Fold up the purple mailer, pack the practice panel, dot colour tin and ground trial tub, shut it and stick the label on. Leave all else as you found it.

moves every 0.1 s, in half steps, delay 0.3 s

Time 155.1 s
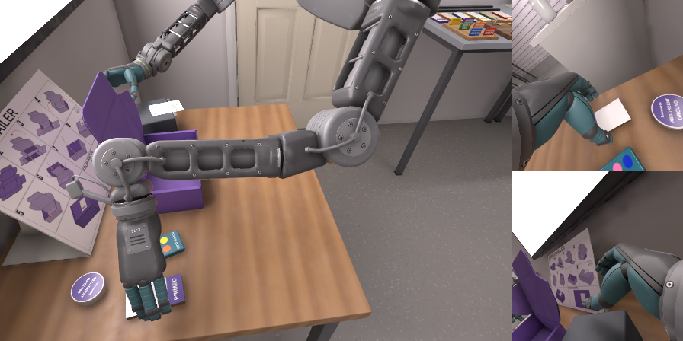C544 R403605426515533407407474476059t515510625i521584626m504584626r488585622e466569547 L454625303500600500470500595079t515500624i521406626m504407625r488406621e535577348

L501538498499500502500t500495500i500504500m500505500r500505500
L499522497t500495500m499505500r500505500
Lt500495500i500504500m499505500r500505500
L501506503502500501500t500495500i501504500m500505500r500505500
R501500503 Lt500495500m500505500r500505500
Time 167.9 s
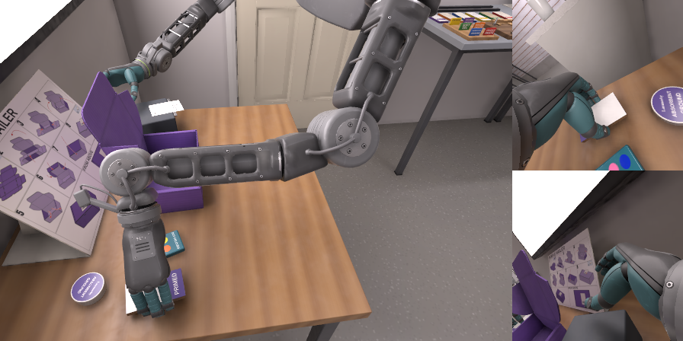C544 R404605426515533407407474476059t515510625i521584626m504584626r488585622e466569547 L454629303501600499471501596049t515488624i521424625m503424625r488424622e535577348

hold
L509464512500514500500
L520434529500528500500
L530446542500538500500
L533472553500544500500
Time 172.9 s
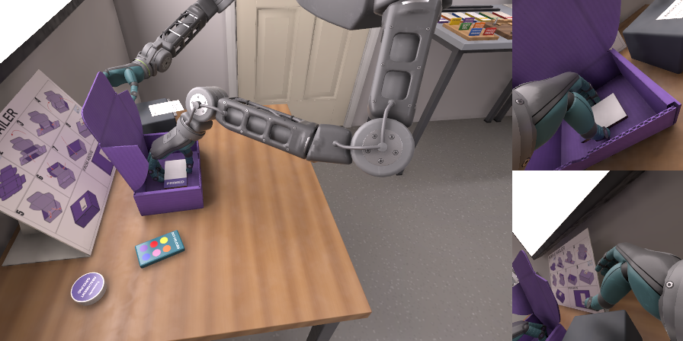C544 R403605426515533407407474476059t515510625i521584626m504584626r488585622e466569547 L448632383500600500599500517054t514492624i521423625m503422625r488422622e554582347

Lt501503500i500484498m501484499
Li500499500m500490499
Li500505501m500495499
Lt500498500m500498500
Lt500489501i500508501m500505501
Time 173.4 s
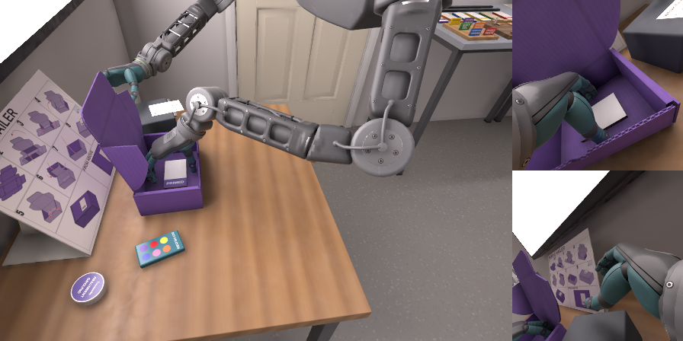C544 R403605426515533407407474476059t515510625i521584626m504584626r488585622e466569547 L448633383500600499599500517088t515502625i521398624m504400625r487405622e554582347

Lt501480501i500511501m500509501
Lt501478500i500512501m500511501
Lt501485499i500508500m500508500
Lt500497500i500501500
L500492500t500500499i500505499m500507500r500510500
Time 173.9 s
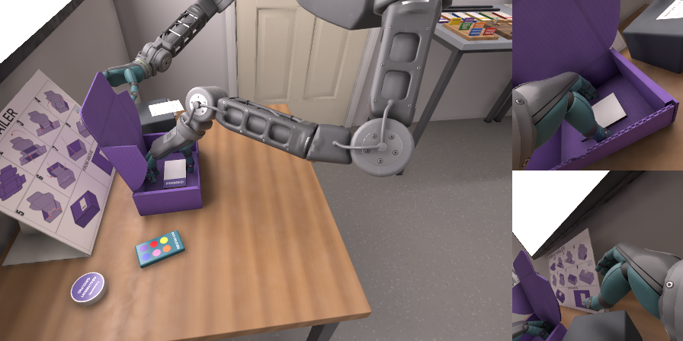C544 R403605426515533407407474476059t515510625i521584626m504584626r488585622e466569547 L448632383500600500598500517070t515492625i521411626m504404625r487405622e554582347

L502468501t499506499i500501499m500504500r500514500e496490488
L504434500t499515499i500491499m500495500r500498500e494482480
L509404501500504500500t499509500i500494500m500499500r500498500e492478474
L527410505500514500500t500512500i500491500m500494500r500490499e509470466
L556440508500532500500e537462455
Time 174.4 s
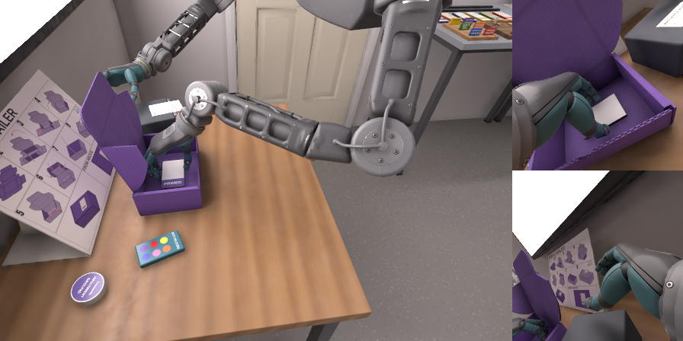C544 R404605426515533407407474476059t515510625i521584626m504584626r488585622e466569547 L448625383500600499598500517061t515489624i521415625m504412625r487415622e553580345

L573474496500542500500e563446443
L574494468500546500500e574428437
L560502436501542498500
L540502407501534498500
L528502390501528498500
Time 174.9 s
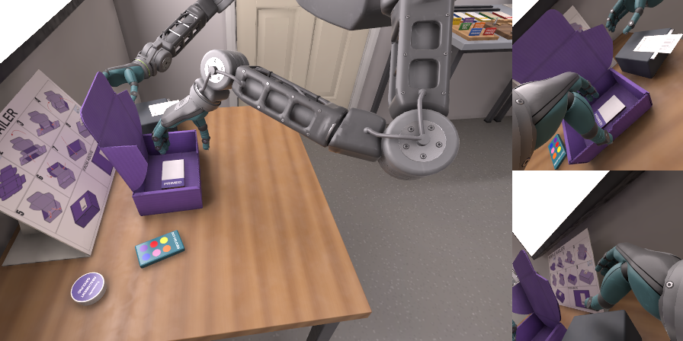C544 R404605426515533407407474476059t515510625i521584626m504584626r488585622e466569547 L460611382500600499600500493079t515501624i521406625m504406625r487405621e560572335

L523502383500526500500
L516508386500530500500
L503514392500536500500
L484520408500542500500
L466526430500546500500
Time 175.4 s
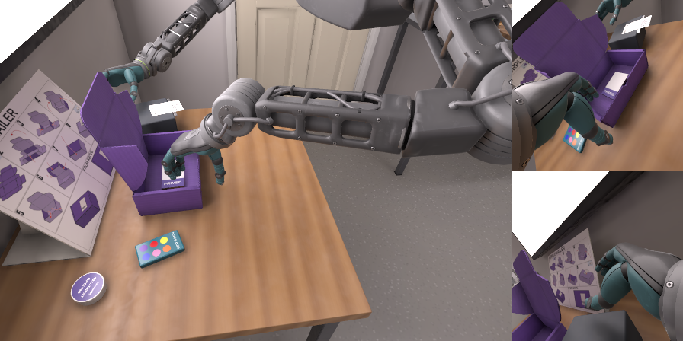C544 R403605426515533407407474476059t515510625i521584626m504584626r488585622e466569547 L470612356500600499593499463080t515501624i521406625m504406625r487405621e576548322

L454532448500548500500
L448534459500548500500
L445532464500548500500
L444532465498546499500
L456526476498536499500
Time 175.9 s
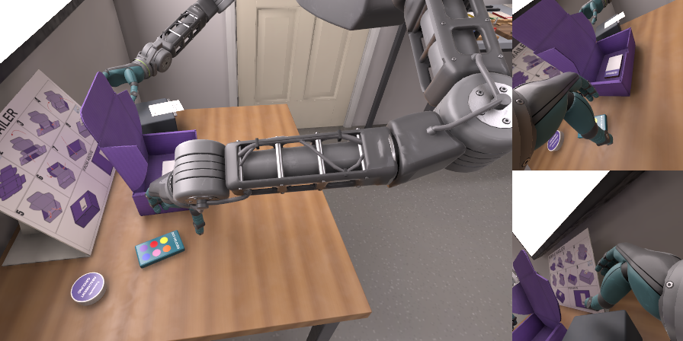C544 R403605426515533407407474476059t515510625i521584626m504584626r488585622e466569547 L463619335500600500570500429080t515501624i521406625m504406625r487405621e567553323

L479512489497518501500
hold
hold
hold
L500516500t500495500i500505500m500505500r500506500
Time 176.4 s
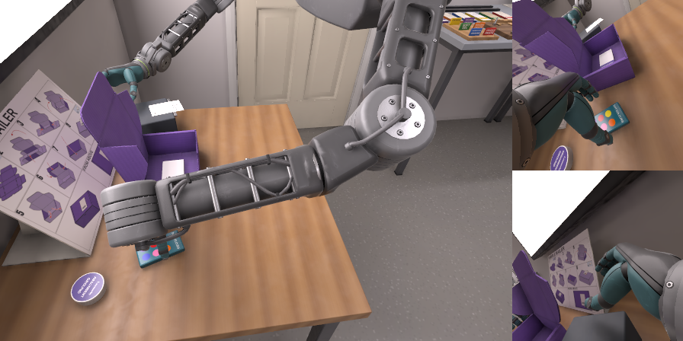C544 R403605426515533407407474476059t515510625i521584626m504584626r488585622e466569547 L453625329500600499546499411080t515501624i521406625m504406625r487405621e544560330

L501534498
L503540499503500499500t500495500i500505500m500505500r500506500
L503536499t500495500i500505500m499505500r500506500
L501522498t500495500i500505500m499505500r500506500
Lt500495500i500505500m500505500r500506500
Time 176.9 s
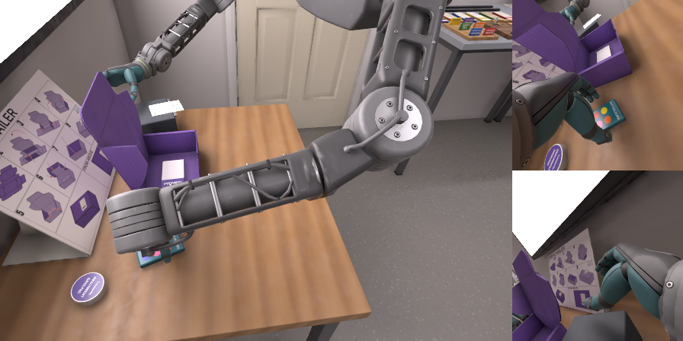C544 R403605426515533407407474476059t515510625i521584626m504584626r488585622e466569547 L453629328500600499546499411072t515497624i521410625m505410625r488410621e543562331

Lt500495500i500505500m500505500r500505500
Lt500495500i500505500m500505500r500505500
Lt500495500i500505500m500505500r500505500
Lt500496500i500505500m500505500r500505500
Lt500496500i500505500m500505500r500505500
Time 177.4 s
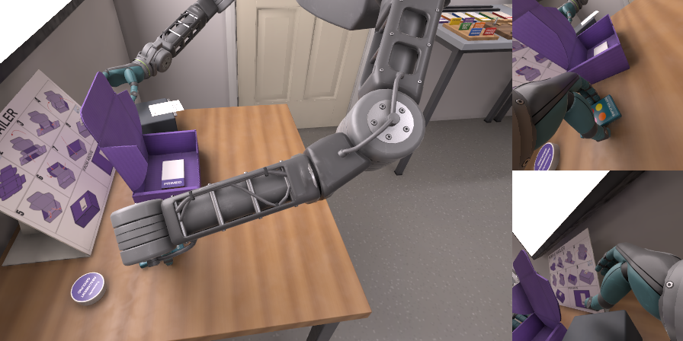C544 R403605426515533407407474476059t515510625i521584626m504584626r488585622e466569547 L453633328500600500546500411058t515490624i521418625m504418625r488418621e542563332

Lt500501500i500505500m500505500r500505500
Lt500499500i500501500m501500500r500499500
Lt500488499i500504499m500501499r500501500
Lt501477497i500508499m500503499r500501500
Lt501472494i500513497m500507498r500503500
